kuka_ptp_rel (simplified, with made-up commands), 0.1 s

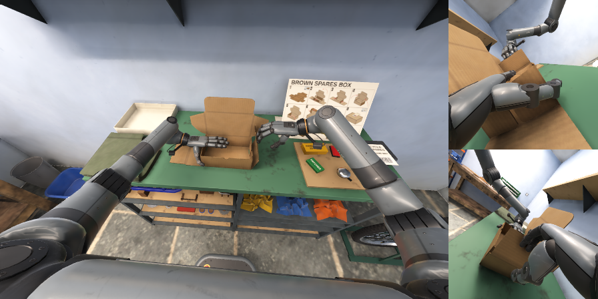R joints 29 47 -20 94 106 -68 -59, 574 -146 131, 6 42 -91, 15 89 42, 52, tips 17 13 124, 27 81 125, 6 81 125, -16 81 121. L joints 39 31 -30 57 116 -75 -84, 587 103 8, -8 -54 -84, -8 84 -54, 96, tips 98 -30 88, 34 -146 93, 6 -153 101, -22 -144 97. Torso joints 717. Base. Head 4 50. Camera 123 5 608, 64 5 -77, 7 -100 0

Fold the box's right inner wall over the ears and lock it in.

R: PTP_REL {A1 -0.05, A2 0.05, A3 -0.02, A4 0.29, A5 -0.07, A6 0.10, A7 0.22}
R: GRIP(51.6)
